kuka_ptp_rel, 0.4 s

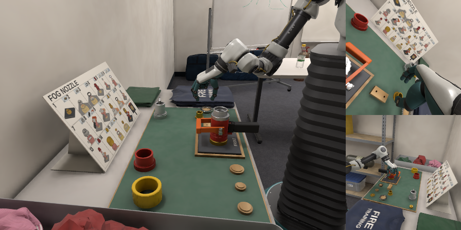R joints 8 25 99 -12 -94 53, 414 -467 145, -14 -10 -99, 51 -86 2, 45, tips 15 17 124, 24 77 126, 6 77 126, -10 40 66, -21 39 59. Torso joints 447. Base. Camera 1227 -14 490, -72 -55 -42, -60 80 -2

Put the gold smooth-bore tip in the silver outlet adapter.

PTP_REL {A1 -15.22, A2 11.92, A3 0.11, A4 12.12, A5 15.53, A6 14.13}
GRIP(46.0)
SET_little({little_x -0.9, little_y 0.0, little_z 0.8})
